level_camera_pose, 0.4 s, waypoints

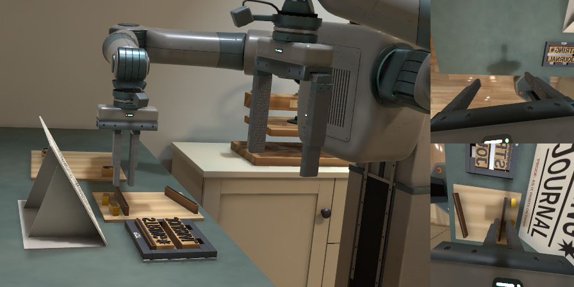R -170 398 1451, 0 100 0, -96 0 -29, 21. L 115 205 955, 0 100 0, -47 0 88, 128. Base. Camera 467, 2 20 98, 100 -9 0
R457600613500600500404500471021 L529551489500600500453500588128 B500500500

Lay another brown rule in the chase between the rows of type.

R457600614500600500404500471021
